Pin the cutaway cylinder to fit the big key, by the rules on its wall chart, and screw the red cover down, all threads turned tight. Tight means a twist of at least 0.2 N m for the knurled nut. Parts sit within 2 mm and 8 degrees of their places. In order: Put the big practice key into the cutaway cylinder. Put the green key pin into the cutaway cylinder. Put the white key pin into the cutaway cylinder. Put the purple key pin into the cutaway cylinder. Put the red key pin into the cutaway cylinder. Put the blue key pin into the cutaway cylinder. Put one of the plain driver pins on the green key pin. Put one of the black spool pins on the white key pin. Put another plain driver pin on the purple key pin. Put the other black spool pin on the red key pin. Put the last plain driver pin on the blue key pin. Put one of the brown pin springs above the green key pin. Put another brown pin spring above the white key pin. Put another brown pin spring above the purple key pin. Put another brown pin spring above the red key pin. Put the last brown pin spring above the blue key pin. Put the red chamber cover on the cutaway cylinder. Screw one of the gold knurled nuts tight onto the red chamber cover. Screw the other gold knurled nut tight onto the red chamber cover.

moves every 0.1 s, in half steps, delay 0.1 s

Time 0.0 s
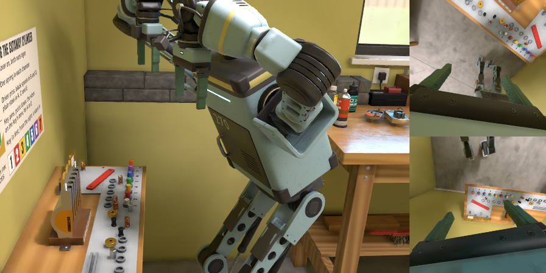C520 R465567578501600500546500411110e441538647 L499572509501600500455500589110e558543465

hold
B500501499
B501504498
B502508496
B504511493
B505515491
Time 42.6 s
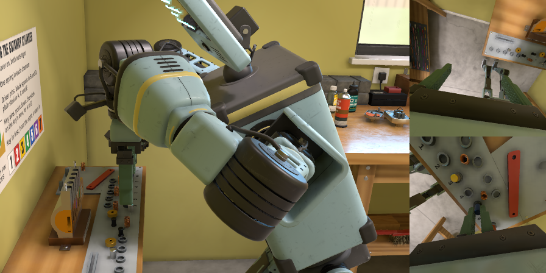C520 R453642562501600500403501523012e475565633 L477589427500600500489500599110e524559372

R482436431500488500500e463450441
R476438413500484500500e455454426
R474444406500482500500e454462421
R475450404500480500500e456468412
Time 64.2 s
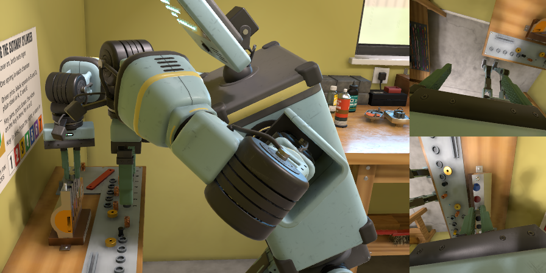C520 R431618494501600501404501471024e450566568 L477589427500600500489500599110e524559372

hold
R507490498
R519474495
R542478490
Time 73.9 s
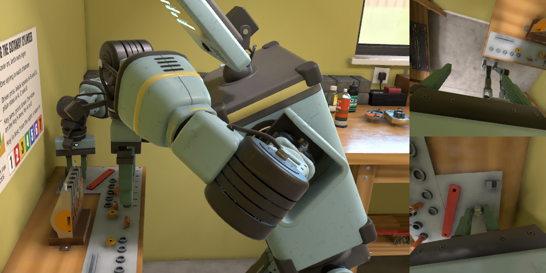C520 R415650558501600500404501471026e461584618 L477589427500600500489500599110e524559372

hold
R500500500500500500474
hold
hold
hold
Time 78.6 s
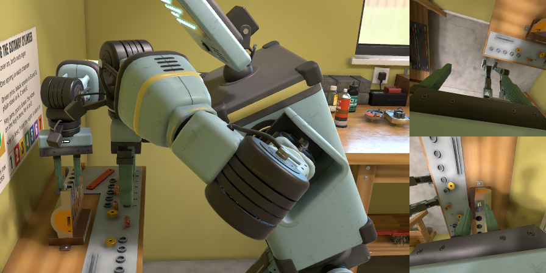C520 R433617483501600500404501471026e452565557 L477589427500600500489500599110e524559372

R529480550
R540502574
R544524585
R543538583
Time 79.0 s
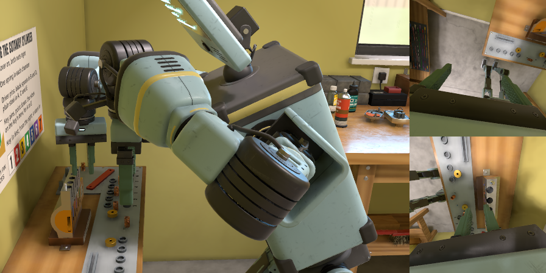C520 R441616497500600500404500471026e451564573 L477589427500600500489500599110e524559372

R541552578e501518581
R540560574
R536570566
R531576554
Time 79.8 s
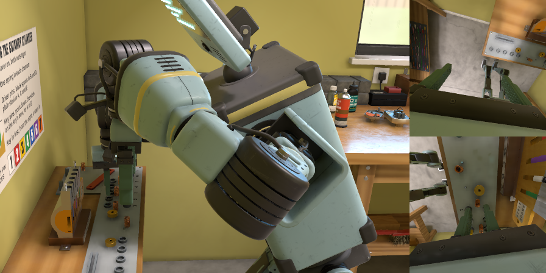C520 R452641518501600501404501471026e451576594 L477589427500600500489500599110e524559372

hold
hold
R498518499
R498534499
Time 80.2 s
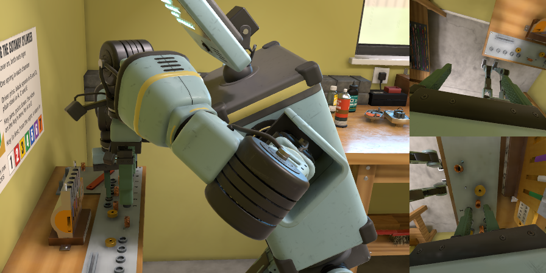C520 R452643518501600500404501471026e451577594 L477589427500600500489500599110e524559372

R500536500e498514499
R500526500e498508499
R500514500e499504502
hold
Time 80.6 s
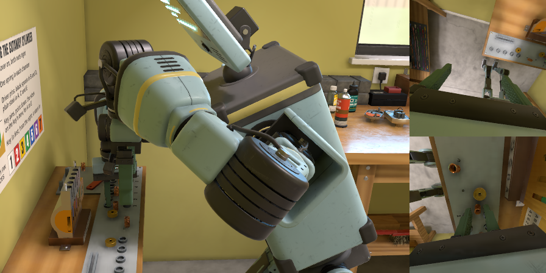C520 R452649518501600500404501471026e451580593 L477589427500600500489500599110e524560372

hold
hold
R500500500500500500474
hold
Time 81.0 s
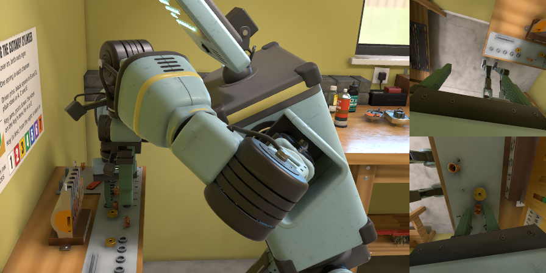C520 R452649518501600500404501471018e451580593 L477589427500600500489500599110e524559372

hold
hold
R500498500
R498480499
R497456497
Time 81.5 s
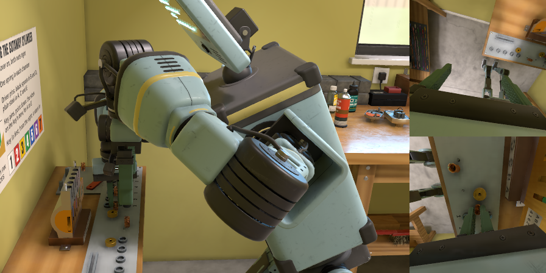C520 R452648518501600500404501471012e451579593 L477589427500600500489500599110e524560372

R485432493496500499500
R475416487493500499500
R467408483490500500500
R464408481488500498500
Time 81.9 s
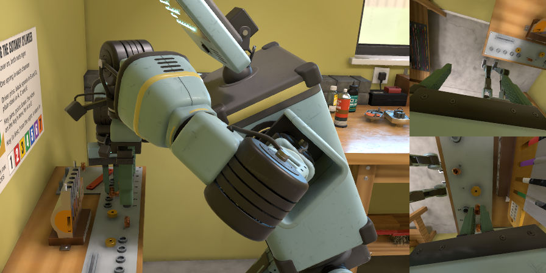C520 R448633516501600497404500471012e452572594 L477589427500600500489500599110e524559372

R461408481488502498500e505464497
R459410477486500499500e504464493
R455414476486500499500e505468488
R452426476488500498500
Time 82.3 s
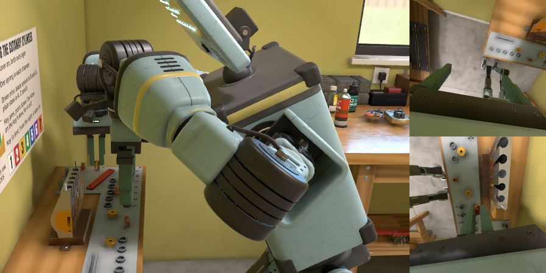C520 R439613511503599487404499471012e453564593 L477589427500600500489500599110e524559372

R457462477490500500500
R461500481
R476534488496500502500
R489550494497500500500
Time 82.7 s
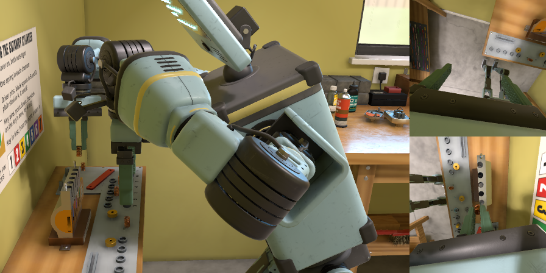C520 R430607506503598481404498472012e452565589 L477589427500600500489500599110e524559372

R497538500
hold
hold
hold
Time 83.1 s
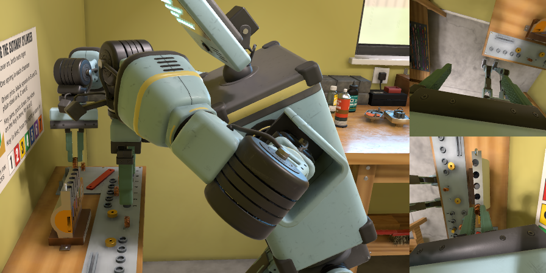C520 R430613506503598480404498472012e451568590 L477589427500600500489500599110e524559372

R501506498
R501510498
R500510500507500501500
R499508502514500501500
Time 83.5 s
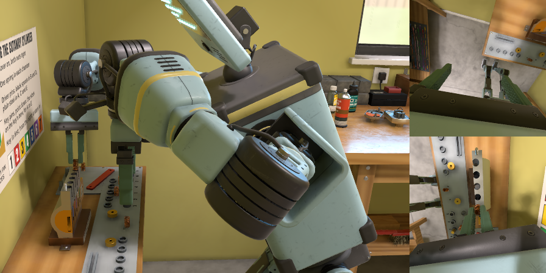C520 R430615506503598482404498472012e451568589 L477589427500600500489500599110e524559372

R498506499520500504500
R501506496523500504500
R501504496520500504500
R500506497514500501500
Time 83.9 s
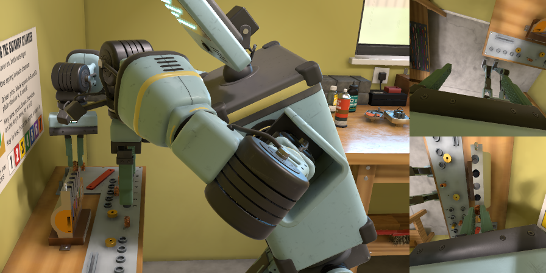C520 R430616506501600497404500471012e451565581 L477589427500600500489500599110e524559372

hold
hold
hold
R500500500500500500514
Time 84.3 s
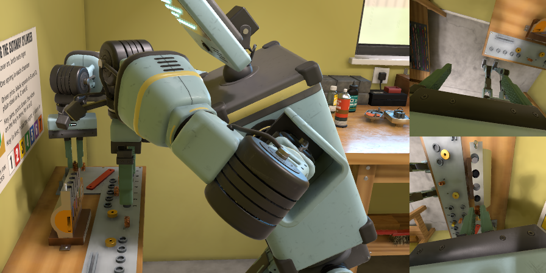C520 R430616506501600500404501471012e450565579 L477589427500600500489500599110e524559372

hold
hold
hold
R508492499
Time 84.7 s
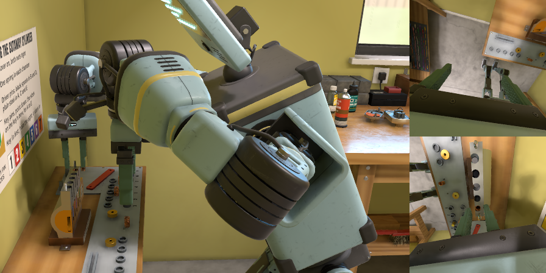C520 R430616505501600500404501471026e450565579 L477589427500600500489500599110e524559372

R521478497
R542486490
R571516483e501496498
R586546481e498506496
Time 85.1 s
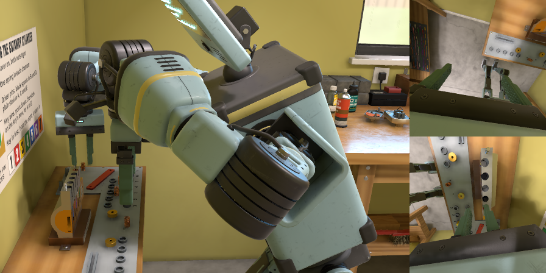C520 R439616503501600500404501471026e451563579 L477589427500600500489500599110e524559372

R588560482
R582568482
R577580483
R561580486
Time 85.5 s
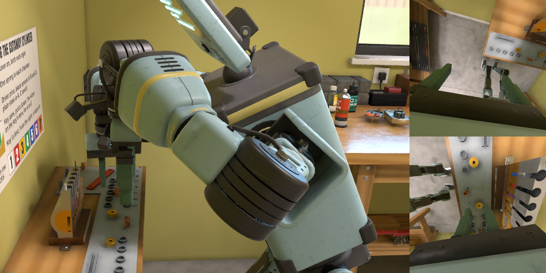C520 R457630500501600500404501471026e450569576 L477589427500600500489500599110e524559372

R542572490
R522552495
R507524498
hold
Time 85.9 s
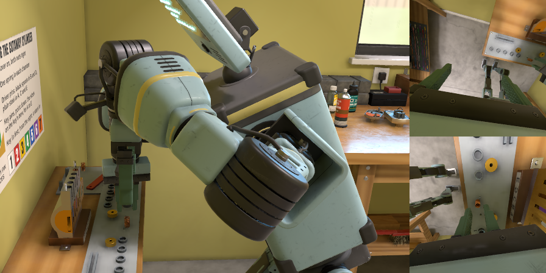C520 R463641498501600500404501471026e449574573 L477589427500600500489500599110e524559372

hold
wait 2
R500518500
R499536502
R499538502
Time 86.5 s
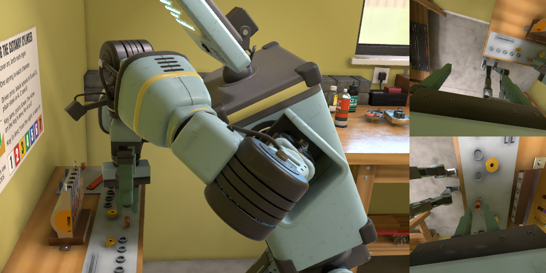C520 R463645498501600500404501471026e448577573 L477589427500600500489500599110e524559372

R500528500
R501514498
R500504500
hold
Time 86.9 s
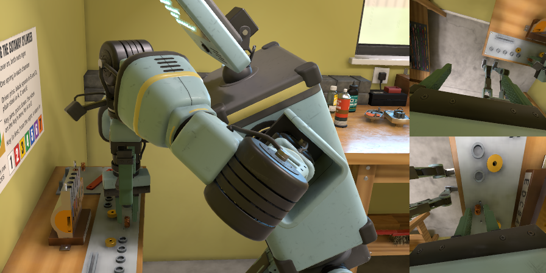C520 R463649498501600500404501471026e448579573 L477589427500600500489500599110e524559372

hold
R500500500500500500474
hold
hold
hold
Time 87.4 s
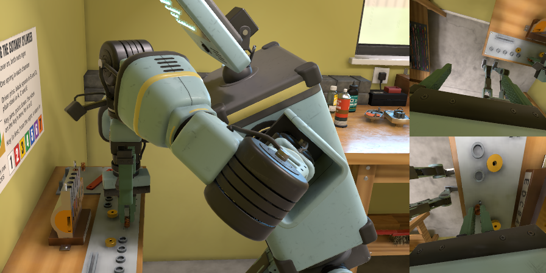C520 R463649498501600500404501471012e448579573 L477589427500600500489500599110e524559372

R500488500
R499468502e503474500
R487442500497502500500
R470424501493502499500
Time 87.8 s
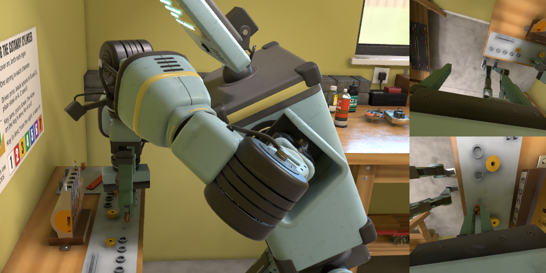C520 R462642498501600499404500472012e449574574 L477589427500600500489500599110e524559372

R453416503491500498500
R442416504488500498500
R435420503486500499500
R431426505484500497500
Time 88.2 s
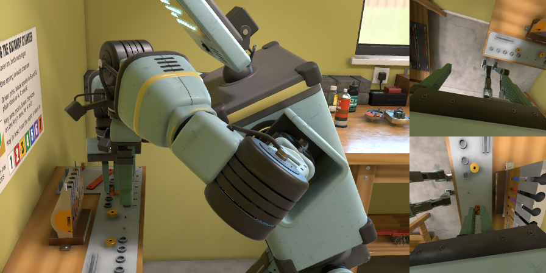C520 R450624499502600490404499472012e450568581 L477589427500600500489500599110e524559372

R427430504486500499500
R421438505487500500500
R431462505490500500500
R451494503493500499500
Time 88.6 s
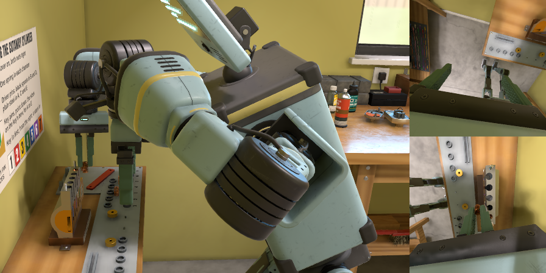C520 R434611500503598481404498472012e451567585 L477589427500600500489500599110e524559372

R472512503
R489510501
hold
hold
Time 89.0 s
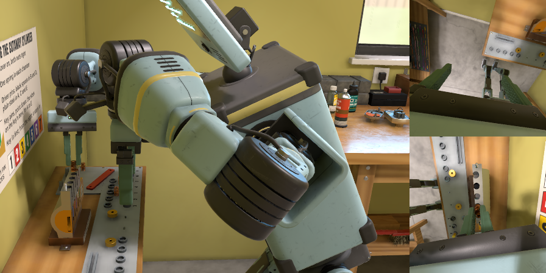C520 R430613500504598479404498472012e450569585 L477589427500600500489500599110e524559372

R500506497
R500512497e500498497
R500512500507500501500
R502506501516498503500
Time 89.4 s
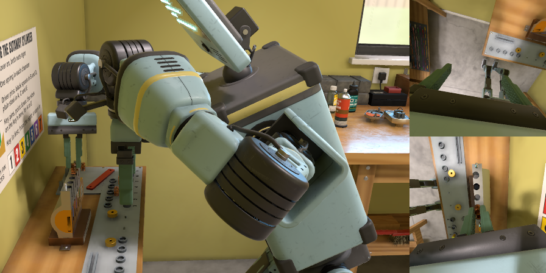C520 R430615500503598481404498472012e450568584 L477589427500600500489500599110e524559372

R501504498523500504500
R501506496524500502500
R500506497519500503500
R500506497512500502500
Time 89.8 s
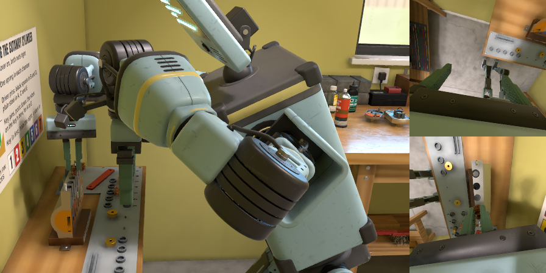C520 R430616500501600497404501471012e450565575 L477589427500600500489500599110e524559372

R501504498507500501500
R500502500
hold
R500500500
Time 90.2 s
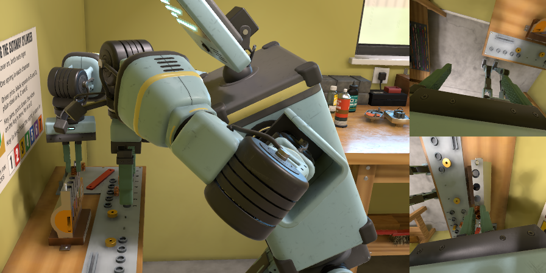C520 R430617500501600501404501471012e450565573 L477589427500600500489500599110e524559372

R500500500498500499514
hold
hold
hold
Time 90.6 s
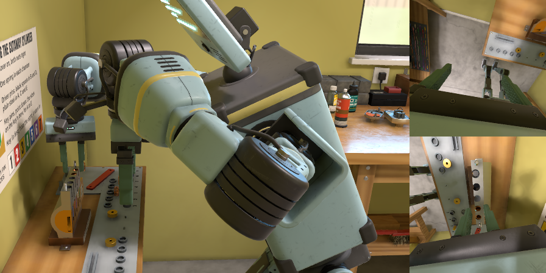C520 R430617500502600500404502471026e450565574 L477589427500600500489500599110e524559372

R502496501
R506480508
R515464520
R532472542
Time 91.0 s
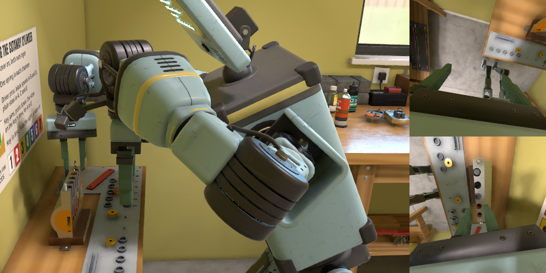C520 R432613502501600500404501471026e451563576 L477589427500600500489500599110e524559372

R547492562
R552518572
R552540569
R547562560e509524565
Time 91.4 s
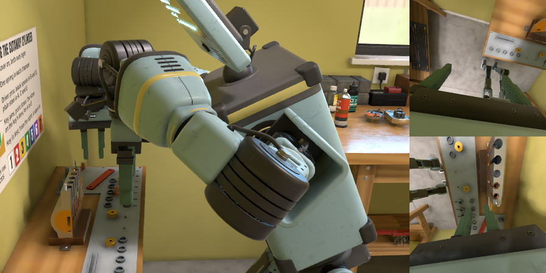C520 R442615516501600500404501471026e453564592 L477589427500600500489500599110e524559372

R540574552e508526556
R529584540e505538541
R521590528
R511578515
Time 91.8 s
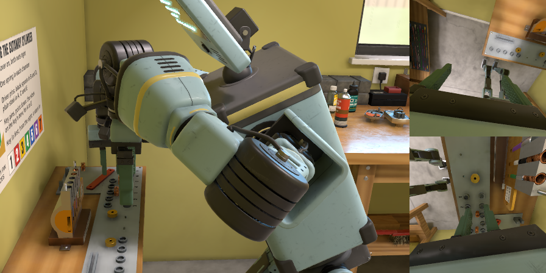C520 R449633525501600500404501471026e454572601 L477589427500600500489500599110e524559372

R505562507
R503534503
R502512501
hold
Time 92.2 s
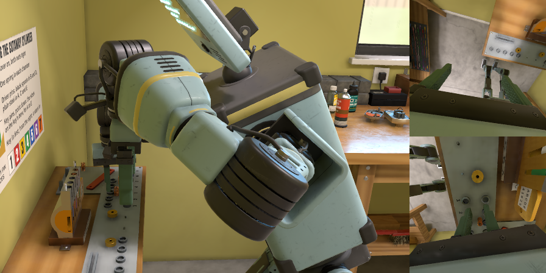C520 R450642526501600500404501471026e453577602 L477589427500600500489500599110e524559372

hold
R498486509502498501500
R495476522502496501500
R493480546500486500500
R490496565500476500500
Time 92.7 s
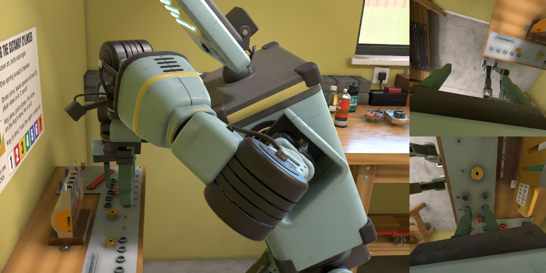C520 R450638529501600501405501469026e456575607 L477589427500600500489500599110e524559372

R491514558500478500500
R493524536500486500500e516508531
R497518516500492500500
hold
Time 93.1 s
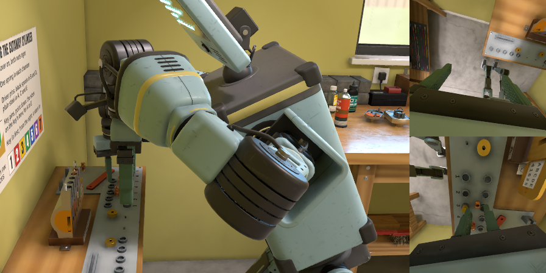C520 R448641539500600500410501456026e459577615 L477589427500600500489500599110e524559372

hold
hold
R500518500
R501534498
